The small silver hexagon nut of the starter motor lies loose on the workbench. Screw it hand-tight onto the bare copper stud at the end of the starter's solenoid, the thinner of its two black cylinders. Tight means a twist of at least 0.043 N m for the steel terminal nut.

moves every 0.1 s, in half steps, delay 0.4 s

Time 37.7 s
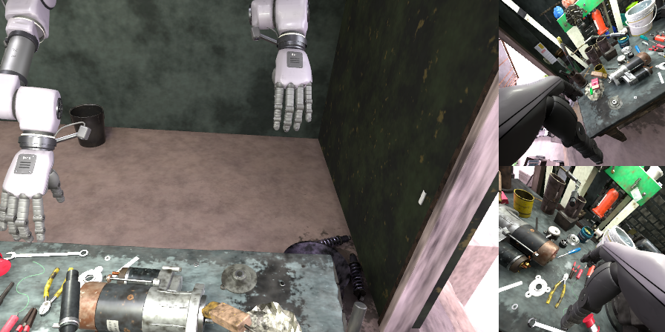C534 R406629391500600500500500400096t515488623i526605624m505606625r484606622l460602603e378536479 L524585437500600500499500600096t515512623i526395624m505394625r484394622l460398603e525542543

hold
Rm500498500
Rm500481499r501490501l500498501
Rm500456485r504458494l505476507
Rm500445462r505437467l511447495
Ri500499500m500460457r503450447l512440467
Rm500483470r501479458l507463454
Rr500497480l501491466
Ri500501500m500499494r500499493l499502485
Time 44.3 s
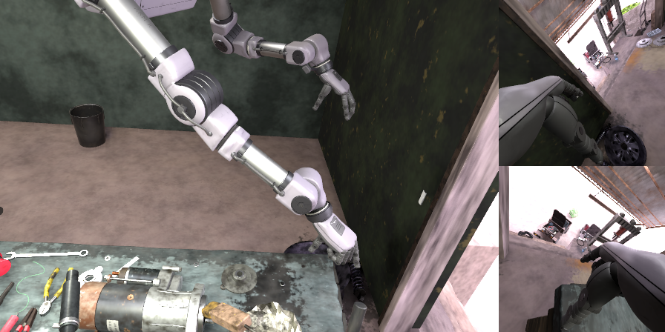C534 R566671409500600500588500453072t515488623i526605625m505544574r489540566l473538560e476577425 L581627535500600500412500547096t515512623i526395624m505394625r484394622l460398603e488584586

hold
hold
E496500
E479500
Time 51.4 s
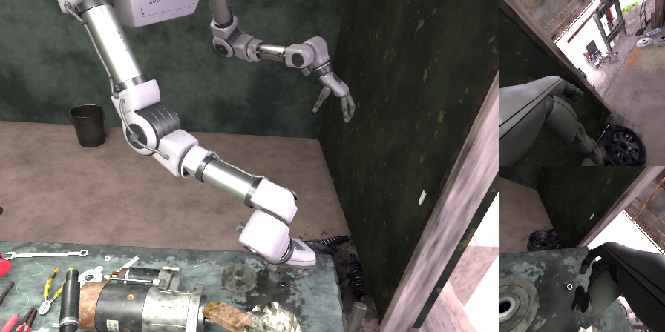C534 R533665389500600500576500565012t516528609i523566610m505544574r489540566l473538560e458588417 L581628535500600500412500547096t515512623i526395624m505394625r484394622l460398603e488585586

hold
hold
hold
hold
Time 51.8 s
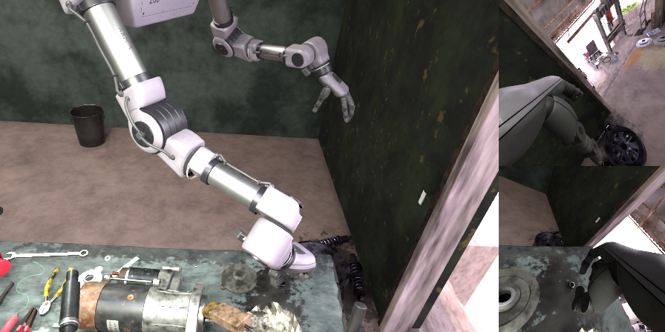C534 R533667389500600500573500568012t516528609i523566610m505544574r489540566l473538560e460586416 L581628535500600500412500547096t515512623i526395624m505394625r484394622l460398603e488585586

R500510500500496500500
R498528504498490500500
R498534504498488500500
R498530504
R500520498
R500514498
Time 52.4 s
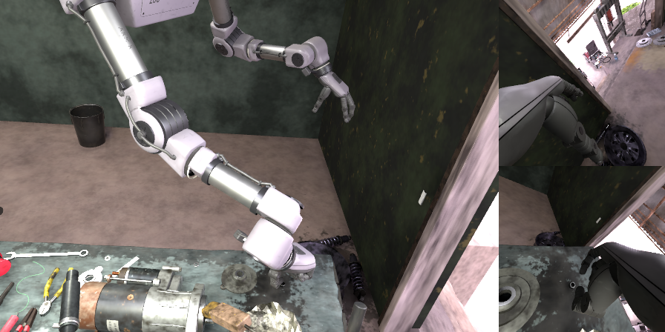C534 R533668389500600500572500569012t516528609i523566610m505544574r489540566l473538560e461586415 L581628535500600500412500547096t515512623i526395624m505394625r484394622l460398603e488585586

R500510500
R500508500
R500508502
hold
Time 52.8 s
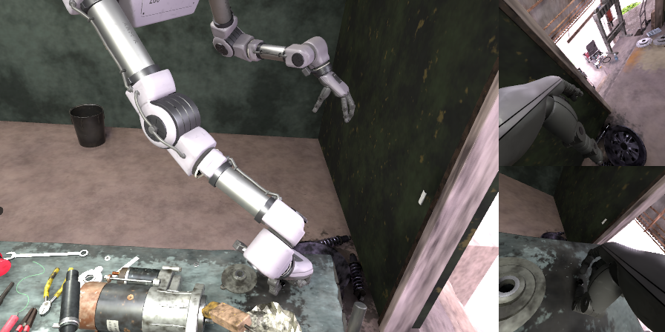C534 R532675390500600500568500573012t516528609i523566610m505544574r489540566l473538560e469579412 L581628535500600500412500547096t515512623i526395624m505394625r484394622l460398603e488585586

Rt498499501
R498504502
hold
Ri500501502
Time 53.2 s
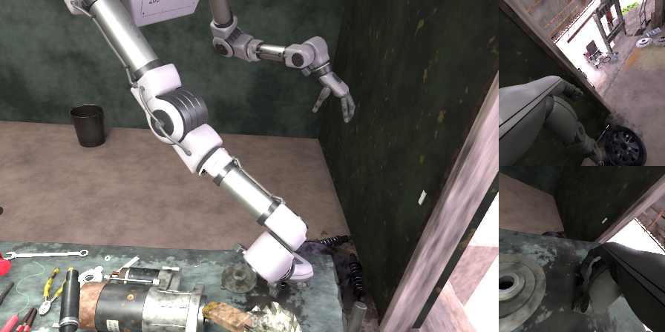C534 R533676389500600500568500573011t517528608i523565609m505544574r489540566l473538560e471577410 L581628535500600500412500547096t515512623i526395624m505394625r484394622l460398603e488585586

Rt498498502
Ri500502502
Ri500502502
Rt500503501i500498501
Rt500504501i500496501
R496504502
Rt500503500i500496500
Rt500502500i500495500
Rt500502500
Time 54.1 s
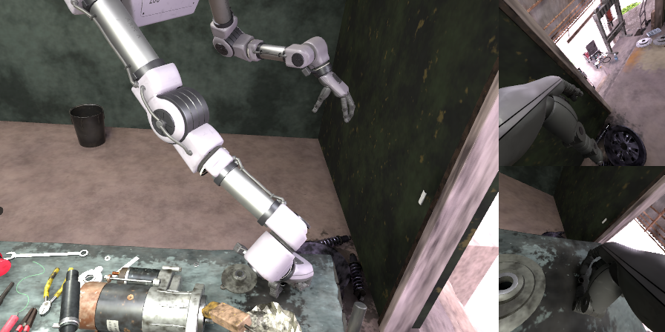C534 R533675389500600500568500573010t516529608i522563609m505544574r489540566l473538560e472577410 L581628535500600500412500547096t515512623i526395624m505394625r484394622l460398603e488585586

Rt500502501i500496501
R496506502t500499500i500500501
Rt500501499i500498499m500500498r500500499l500500499
R496506502t501503499i500497498m500500497r500500497l500500497
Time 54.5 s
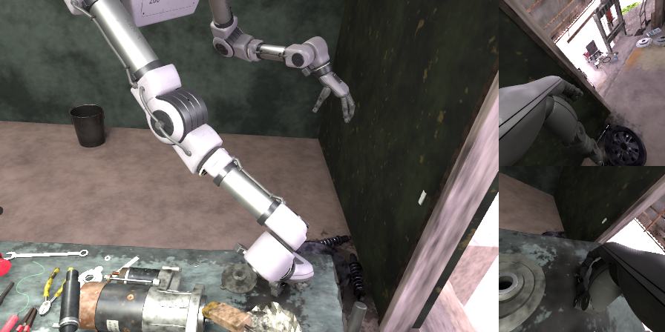C534 R533675389500600500568500573003t516533608i522559609m505544574r489540566l473538560e471577410 L581628535500600500412500547096t515512623i526395624m505394625r484394622l460398603e488585586

Ri500498499m500500497
Rt501504499i500497499m500500497r500500497l500500497
Rm500500497r500500497l500500498
hold
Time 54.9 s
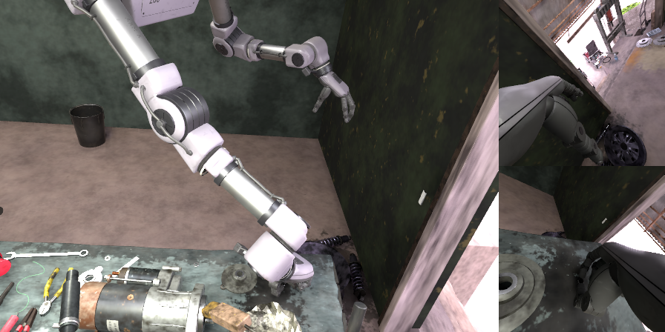C534 R533676390500600500568500573002t516533607i522556608m505544573r489540565l473538559e472576410 L581628535500600500412500547096t515512623i526395624m505394625r484394622l460398603e488585586

Rt500503500m500500497r500500497l500500498
hold
Rm500500497r500501497l500501498
hold
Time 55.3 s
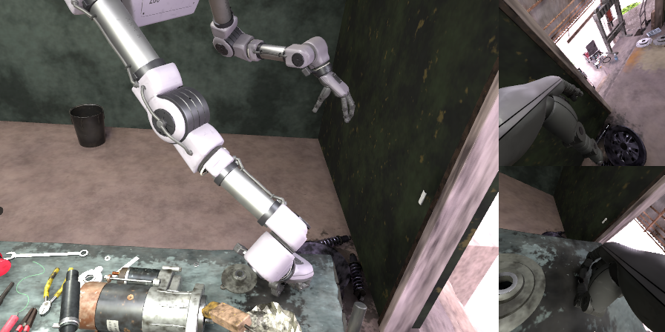C534 R533676389500600500568500573001t516534607i522556608m505544569r489540561l473538555e472576410 L581628535500600500412500547096t515512623i526395624m505394625r484394622l460398603e488585586

Rm500500497l500501498
Rm500501498r500501499
R496500502
R496494502
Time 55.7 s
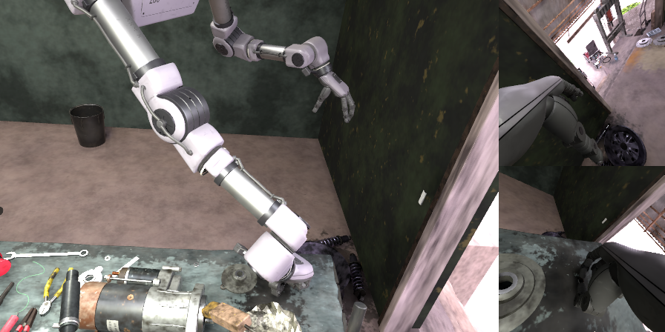C534 R533676389500600500568500573001t516534607i522556608m505544567r489540559l473538554e472576410 L581628535500600500412500547096t515512623i526395624m505394625r484394622l460398603e488585586

R498492502
R500492502t501504499i500496499r500501500l500501500
R502492500498500498500
R498494502496500496500
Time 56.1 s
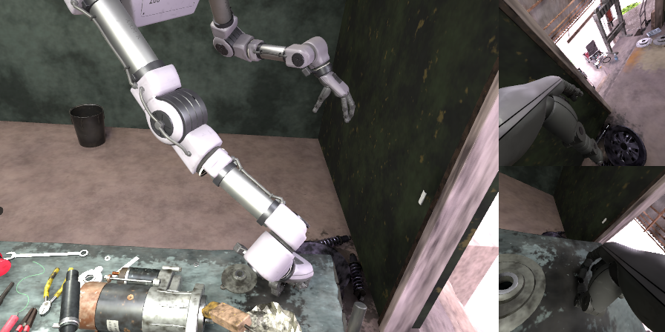C534 R532675390500600499568500573002t515534608i522556609m505545564r488542557l473539552e469579411 L581628535500600500412500547096t515512623i526395624m505394625r484394622l460398603e488586586

R498492502493500493500t501505499i500495498
R498490502491502491500
R498484504487502487500
R496476504482502482500
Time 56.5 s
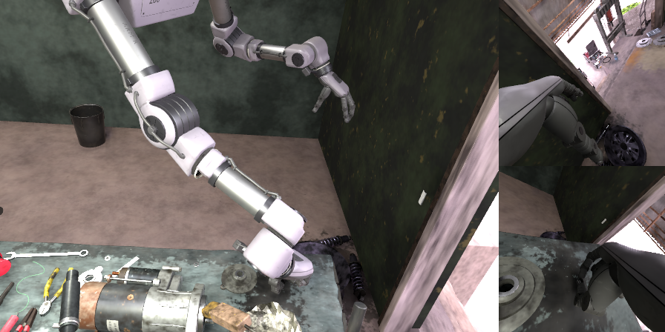C534 R533673390502600498568500573001t515534608i522556610m505545564r488543557l472540552e465583414 L581628535500600500412500547096t515512623i526395624m505394625r484394622l460398603e488585586

R491468505476504477500
R487460507475506475500
R485456508473508475500
R481454508473510475500
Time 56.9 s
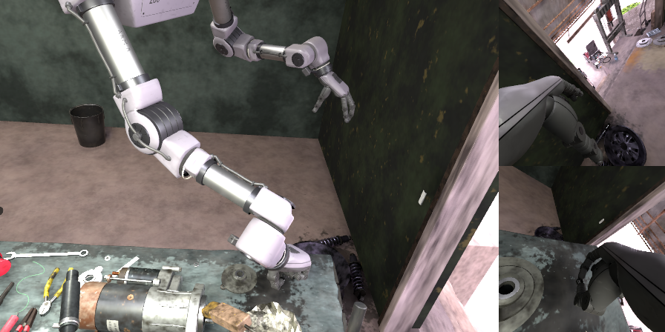C534 R532669390511599488569501572001t515534609i522556610m505545564r488543557l472540552e454591421 L581628535500600500412500547096t515512623i526395624m505394625r484394622l460398603e488585586

R475454507475512475500
R467454506473514475500
R461458506472514477500
R453460507474516479500
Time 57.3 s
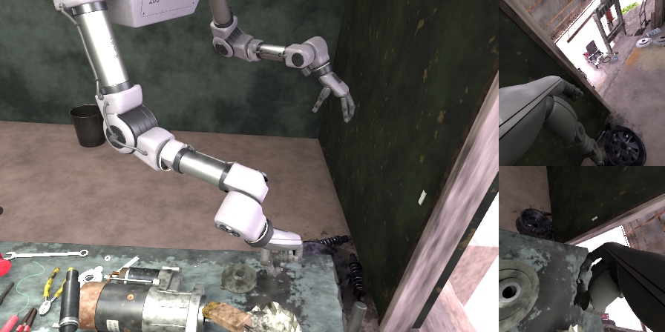C534 R530660391528591468574501568001t515534609i522556610m505545564r488543557l472540552e437598434 L581628535500600500412500547096t515512623i526395624m505394625r484394622l460398603e488585586

R443462506472518479500
R435470507472518481500
R427476506472518483500
R421480505470518484500
